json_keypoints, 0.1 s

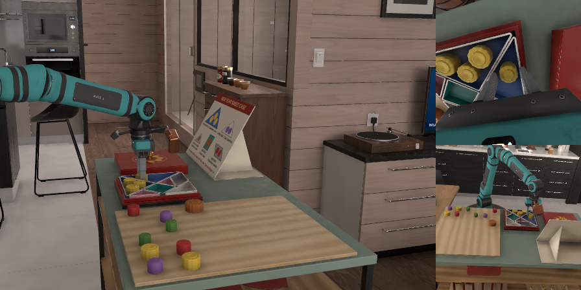R 575 512 49, 0 0 -100, -20 98 0, 48. Camera 666 -1063 512, 10 97 -23, 99 -10 1
{"arm": {"points": [574.9, 511.5, 168.8, 581.9, 478.4, 48.8, 568.1, 544.8, 48.8]}}

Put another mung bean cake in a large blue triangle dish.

{"arm": {"points": [575.0, 511.7, 172.4, 581.9, 478.6, 52.3, 568.2, 545.0, 52.4]}}
